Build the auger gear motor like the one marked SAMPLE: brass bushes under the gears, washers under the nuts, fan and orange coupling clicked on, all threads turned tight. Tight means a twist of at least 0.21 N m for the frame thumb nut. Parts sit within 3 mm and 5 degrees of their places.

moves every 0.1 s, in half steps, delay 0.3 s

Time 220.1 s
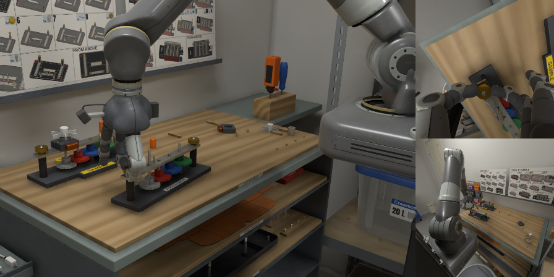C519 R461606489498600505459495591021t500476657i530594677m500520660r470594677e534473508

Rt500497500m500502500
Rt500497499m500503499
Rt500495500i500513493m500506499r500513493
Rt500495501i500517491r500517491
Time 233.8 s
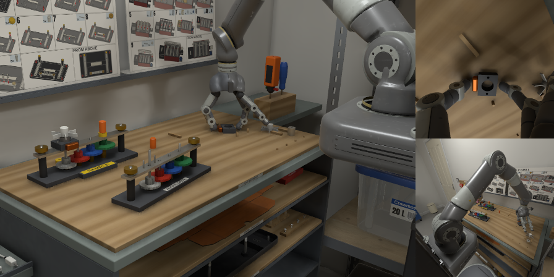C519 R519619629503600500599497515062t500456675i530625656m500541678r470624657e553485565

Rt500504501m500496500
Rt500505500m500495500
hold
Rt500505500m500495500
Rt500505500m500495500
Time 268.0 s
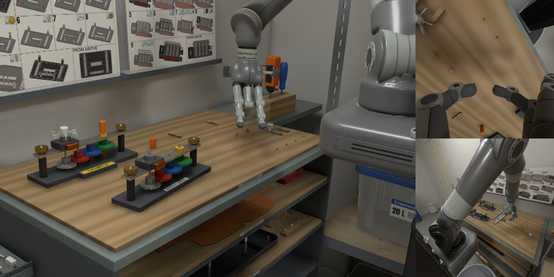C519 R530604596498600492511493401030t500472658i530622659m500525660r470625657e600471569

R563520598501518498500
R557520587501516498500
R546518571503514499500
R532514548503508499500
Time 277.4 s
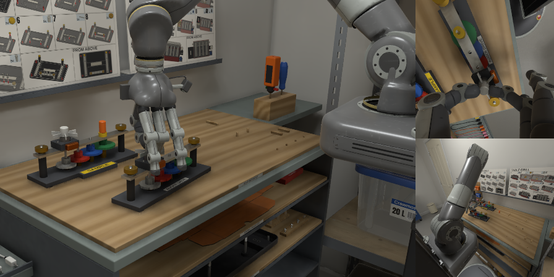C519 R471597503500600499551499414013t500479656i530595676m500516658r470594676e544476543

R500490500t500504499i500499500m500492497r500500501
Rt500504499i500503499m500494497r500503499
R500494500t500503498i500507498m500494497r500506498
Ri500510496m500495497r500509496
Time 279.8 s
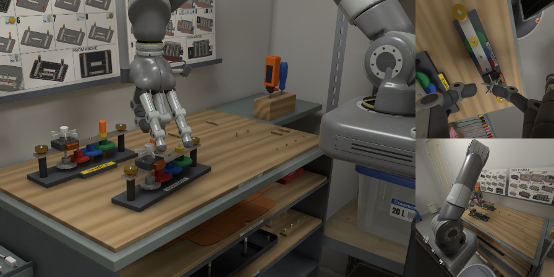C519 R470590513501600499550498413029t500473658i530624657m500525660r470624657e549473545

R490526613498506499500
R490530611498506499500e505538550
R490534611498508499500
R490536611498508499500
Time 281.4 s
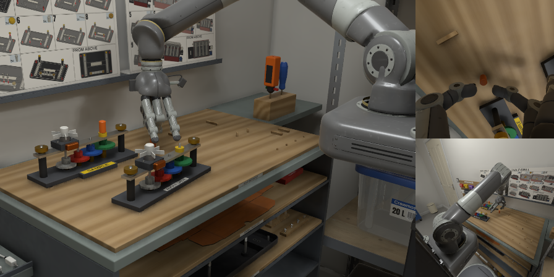C519 R464612583502600494538493408029t500473658i530625657m500524660r470625657e550499573

R500526500i500498502m500499500r500498501
R500534500i500501500m500499500r500499500
R502536501i500498502r500498501
R503532499t500501500i500497503m500499500r500498502
R500522500i500500499r500502499
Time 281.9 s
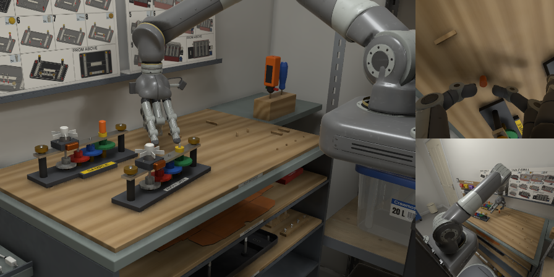C519 R464615582502600494537493408028t500473658i530624657m500524660r470624658e549500573

R500510500
Ri500504496
Ri500503497
R500500500i500503497
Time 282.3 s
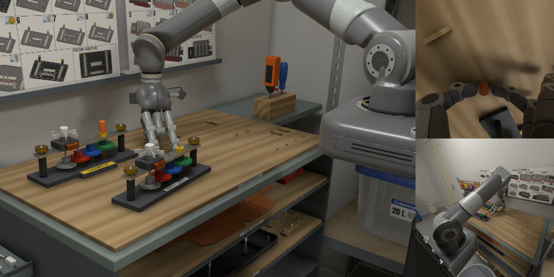C519 R465622583502600494537493408026t500474658i530621660m500523660r470623658e548504574

Rt500504500i500504496m500496500
Rt500505500m500495500
Rt500505500
Rt500504500m500495500
Rt500503500m500495500
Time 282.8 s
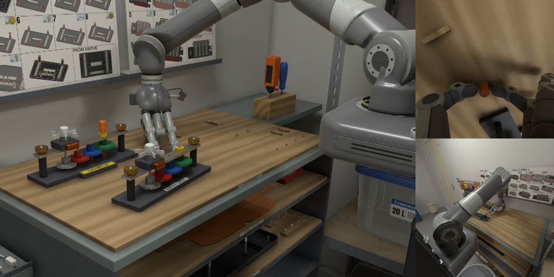C519 R465622583502600494537493408022t500476658i530619662m500521660r470625657e548504574

Rt500499500m500499500
Rt500500498i500503497m500497498r500498502
Rt500501498i500499501r500493506
Rt500504498i500496503m500495498r500492507
R500492500i500496503r500492507
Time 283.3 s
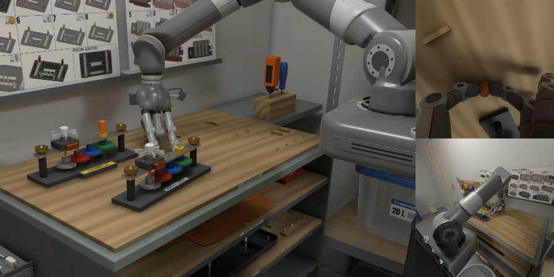C519 R465622583502600494538493408016t500478658i530619662m500517660r470625657e548504574

R500484500t500503499i500496503r500493506
R500480500i500494504r500494504
R501478498r500496503
R502466494i500496503e510484498
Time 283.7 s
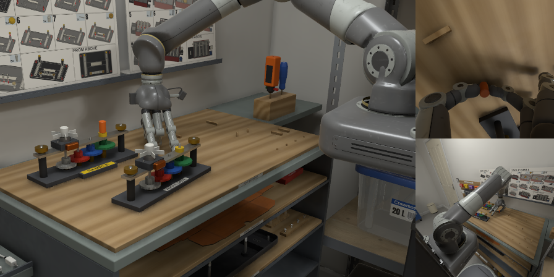C519 R465621583502600494538493408014t500479657i530614666m500517660r470615665e548503574

R506452485499500497500i500496503e515476495
R515440463499498497500e521454485
R526432439500496500500i500501499
R533436416500496500500
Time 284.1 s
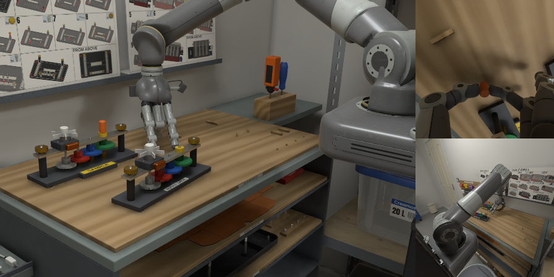C519 R465615582502600494538493408014t500479657i530610669m500517660r470610669e549500573

R538446405500496500500
R540458400498494499500i500498501
R543466397498494499500
R544476395499494497500i500496502
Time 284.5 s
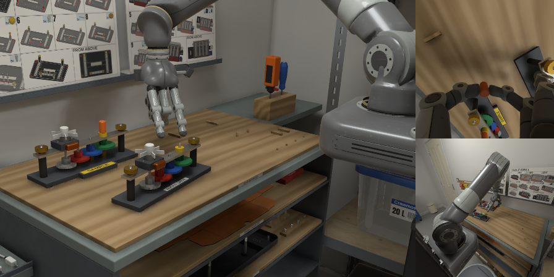C519 R472600564502600494540494409014t500479657i530609669m500517660r470611668e557484566

R542484396499494497500e516464468
R537496407498496499500i500496502e511474474
R532504424498498499500i500496502e504482480
R522510448498498499500
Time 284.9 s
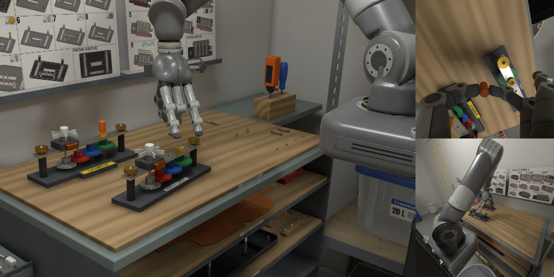C519 R480594543503600494544494411014t500479657i530606671m500517660r470611668e561475560

R511512470i500497501
R505506487
hold
R500500500
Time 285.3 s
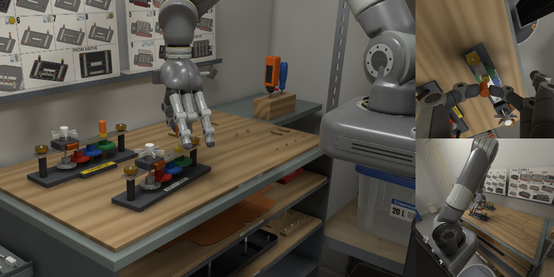C519 R486595529503600494546493411014t500479657i530602673m500517660r470611668e563470555

hold
hold
hold
R499504502
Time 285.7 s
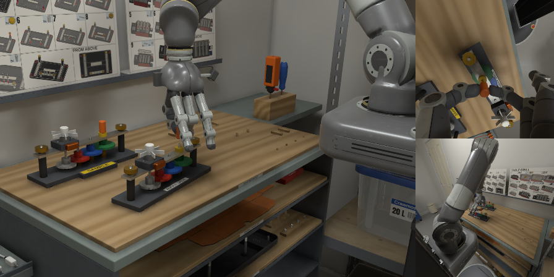C519 R487596528503600494546493411014t500479657i530600673m500517660r470611668e562470554

R499510502
R500512500
R500512500
R500510500
R500508500
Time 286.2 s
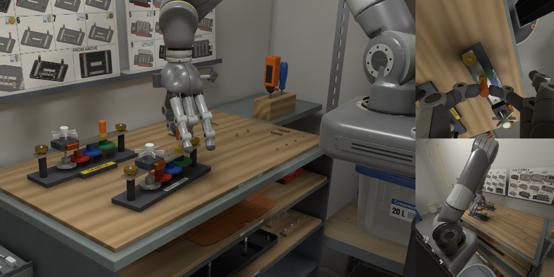C519 R486597528503600494546493411014t500479657i530600673m500517660r470611668e562471555

hold
hold
Rt500504499i500502499m500492496r500501499
R500502500t500510495i500505498m500482490r500502498
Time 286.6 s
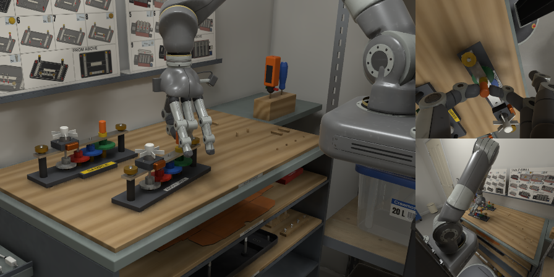C519 R486599528503600494546493411014t500479657i530600673m500517660r470611668e560472555

Rt500517491i500503499m500473482r500502499
R502502501t500520489i500498501m500470479r500501499
R502506501t500520489i500494503m500470479r500501500
R500512500i500494503r500498501
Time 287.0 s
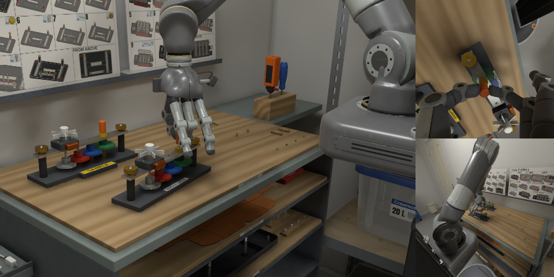C519 R486600528503600494546493411012t500480657i530603672m500515659r470609670e560472555

R500518500i500495503r500496502
R500522500i500496502r500498501
R500524500
R500528500
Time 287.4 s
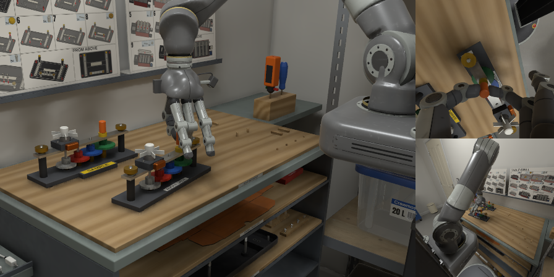C519 R486601528503600494546493411011t500481657i530598675m500515658r470608670e560472556

R500530500
R502530501
hold
R503530499
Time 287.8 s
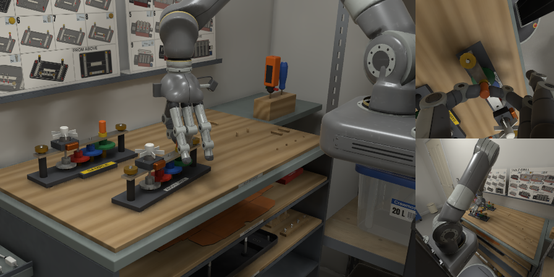C519 R486602528503600494546493411011t500481656i530595676m500516657r470603673e559473556

hold
Ri500499500m500469483r500505497
R503526499t500518492m500470484
R503518499t500514494i500497501m500475488r500503498
R503510499t500511496i500495502m500479492r500499500
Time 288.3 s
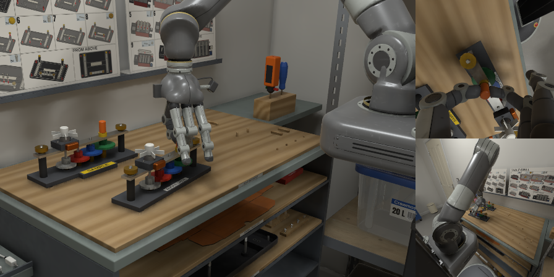C519 R486603528502600494546494411012t500482655i530595676m500516656r470603673e558473556

R501502498t500508498i500494502m500484495r500497501
R500496500t500505499m500490498r500496502
R500494500t500503500i500501500m500493499r500494503
R500492500i500504499m500494498
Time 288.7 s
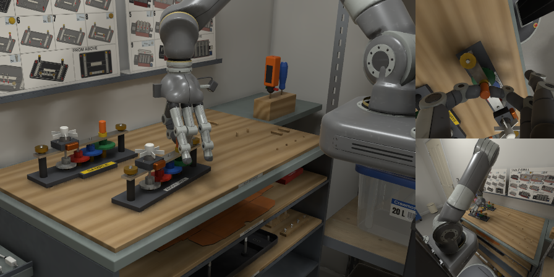C519 R486602528503600494546493411011t500481656i530591678m500516657r470605672e559473556

Rt500503499i500507498m500495498r500498501
Rt500503499i500509496m500495498r500501499
Rt500502499i500510495m500496498r500504497
Ri500511494r500507496
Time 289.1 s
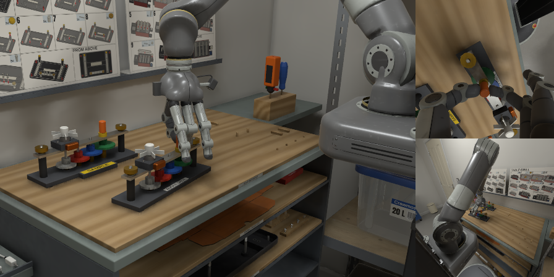C519 R486601528503600494546493411013t500480658i530591678m500516660r470600675e559473556

Rt500502499i500507496m500497499
Rt500501500i500498501m500499500r500499501
Rt500499500i500493504m500501500r500495503
Rt500498500m500502500
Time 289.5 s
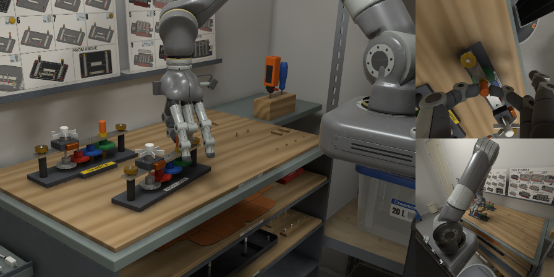C519 R486601528503600494546493411014t500479658i530604672m500517660r470604672e560472555

Rt500496499m500503499
Rt500495499m500504499
Rt500489499i500513493m500511499r500511493
Rt500487501i500517490m500514500r500515490
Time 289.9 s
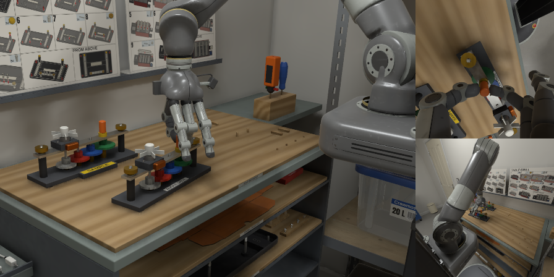C519 R486601528503600494546493411017t500478659i530599674m500518661r470601674e560472555

Rt500490501i500520487r500516489
Rr500514490
R500498500t500498500i500510492r500510492
R500488500t500499499r500506495
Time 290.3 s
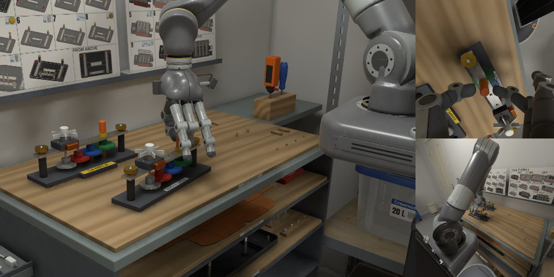C519 R486601528503600494546493411040t500467658i530611668m500530660r470612667e560472555

R503474499i500504496
R514452497r500504496
R528434495i500502498
R548418490502500501500i500503497
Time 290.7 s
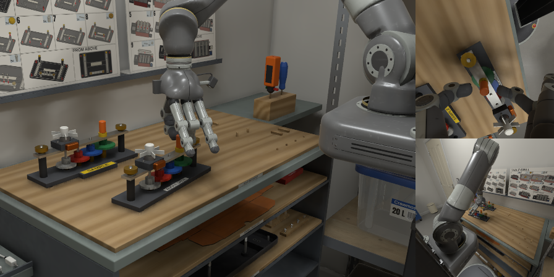C519 R486600528503600494546493411047t500464658i530623659m500534660r470622660e560472555

R560412486504500502500r500504496e588438446
R559426488504500502500i500504496
R550446490
R542454492503500499500
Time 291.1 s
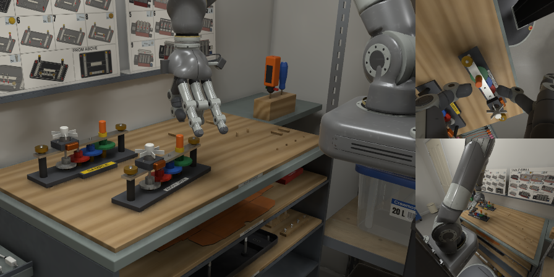C519 R492586527502600494546494411047t500464658i530622660m500534660r470622660e571462549

R541458491e550466421
R534468491e538474429
R526478494500500500500e531488463
R522484499502500501500e531496493
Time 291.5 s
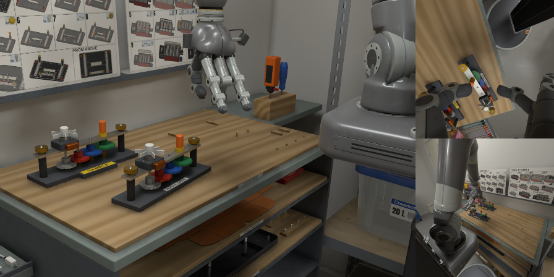C519 R505571524501600498546498411047t500463658i530621660m500534660r470622660e591450530

R525484497e533502514
R526480494e533506529
R522488494e530506528
R520500498503500499500e521506517
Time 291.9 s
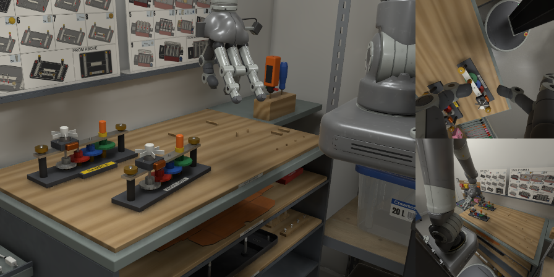C519 R510566523500600499546499411047t500463658i530621660m500534660r470622660e596448525

R514504497e512504507
R505502498500500500500e504500502
R500500500
hold
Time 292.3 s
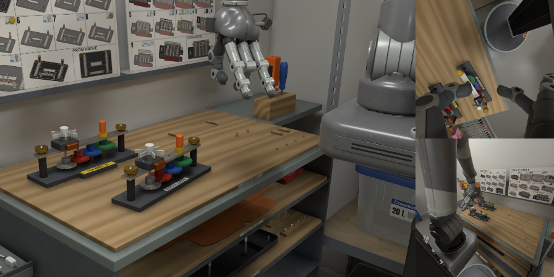C519 R515564522500600500546500411047t500463658i530621660m500534660r470622660e603450530

hold
hold
hold
hold
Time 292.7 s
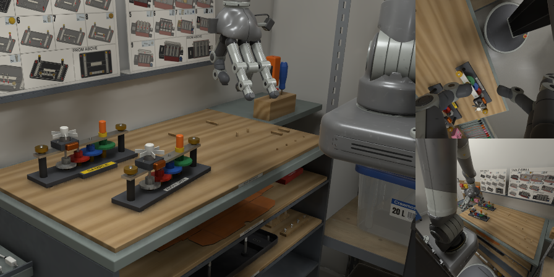C519 R516564522500600500546500411047t500463658i530621660m500534660r470622660e603450531

hold
hold
hold
hold
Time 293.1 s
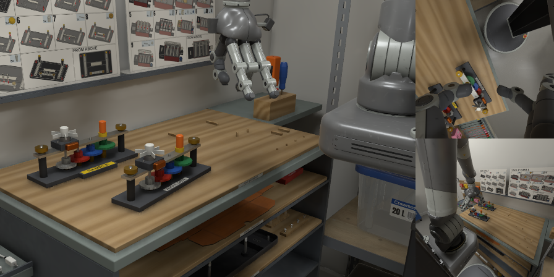C519 R516564522500600500546500411047t500463658i530621660m500534660r470622660e603450531

hold
hold
hold
hold
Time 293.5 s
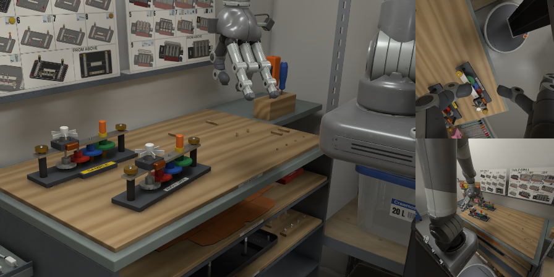C519 R516564522500600500546500411047t500463658i530621660m500534660r470622660e603450531

done
